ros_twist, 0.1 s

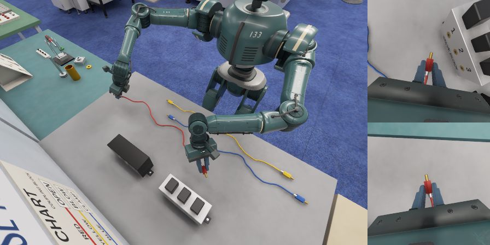R 548 -424 89, 14 -41 -90, -94 -34 1, 17. L 597 166 89, 24 36 -90, 83 -55 0, 17. Base. Camera 805 258 735, -42 -37 -83, -63 78 -3

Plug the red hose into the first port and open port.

right_twist: {linear: {x: 0.064, y: 0.156, z: 0.013}, angular: {x: -0.01, y: 0.01, z: 0.67}}
right_gripper: {position: 0.000}
left_twist: {linear: {x: 0.020, y: 0.030, z: 0.009}, angular: {x: 0.00, y: -0.01, z: -0.49}}
left_gripper: {position: 0.000}
cmd_vel: {linear: {x: 0.000, y: 0.000}, angular: {z: 0.00}}
